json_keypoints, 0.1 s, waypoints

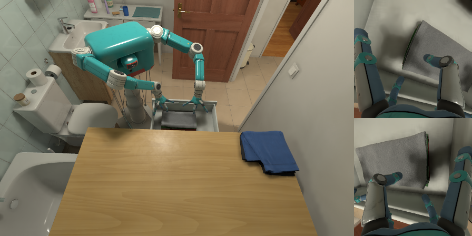R 428 85 816, 35 13 -93, -93 -1 -36, 61, tips 0 -37 123, 96 0 109, 0 37 123, -91 0 113. L 568 280 816, 21 -21 -95, 55 -78 29, 61, tips 0 37 123, 96 0 108, 0 -37 123, -96 0 108. Base. Camera 1121 -348 1881, -44 36 -82, 58 81 4
{"right": {"points": [386.2, 69.9, 927.7, 466.2, 85.8, 830.8, 390.5, 84.8, 802.0], "thumb": [0.0, -37.0, 123.1], "index": [96.1, 0.0, 108.6], "middle": [0.0, 37.3, 122.8], "ring": [-91.0, 0.0, 113.1]}, "left": {"points": [542.6, 305.2, 930.1, 589.9, 248.1, 827.5, 545.9, 311.5, 803.7], "thumb": [0.0, 36.9, 123.1], "index": [96.2, 0.0, 108.5], "middle": [0.0, -37.2, 123.0], "ring": [-96.1, 0.0, 108.4]}, "base": [0.0, 0.0, 0.000]}

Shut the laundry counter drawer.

{"right": {"points": [386.5, 62.6, 949.3, 467.0, 79.1, 852.9, 391.3, 78.2, 823.6], "thumb": [0.0, -37.7, 122.9], "index": [95.3, 0.0, 109.4], "middle": [0.0, 37.6, 123.1], "ring": [-95.5, 0.0, 108.8]}, "left": {"points": [542.9, 305.1, 945.5, 590.0, 248.3, 842.6, 545.9, 311.7, 819.1], "thumb": [0.0, 36.7, 123.1], "index": [96.5, 0.0, 108.2], "middle": [0.0, -37.6, 123.1], "ring": [-96.4, 0.0, 108.1]}, "base": [0.1, -0.1, 0.001]}
